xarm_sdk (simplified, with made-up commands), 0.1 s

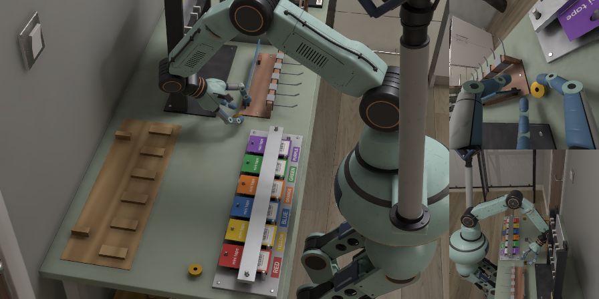R 356 -198 850, -67 -37 -65, 56 33 -76, 50, tips 0 -33 147, 28 16 146, -29 16 146. Base. Camera 104 1310 2121, 14 -72 -68, -98 -19 0
arm.set_servo_cartesian([356.0, -197.6, 850.3, -130.3, -0.5, 119.7])
arm.set_gripper_position(298)
arm.move_thumb(0.0, -33.1, 146.5)
arm.move_index(28.3, 16.0, 146.3)
arm.move_middle(-28.9, 16.2, 146.1)
base.move(0.0, 0.0, 0.0)

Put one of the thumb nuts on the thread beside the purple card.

arm.set_servo_cartesian([355.9, -197.3, 845.6, -130.2, -0.1, 120.3])
arm.set_gripper_position(300)
arm.move_thumb(0.0, -33.3, 146.6)
arm.move_index(28.1, 15.7, 146.5)
arm.move_middle(-28.4, 15.8, 146.4)
base.move(0.0, 0.2, 0.0)
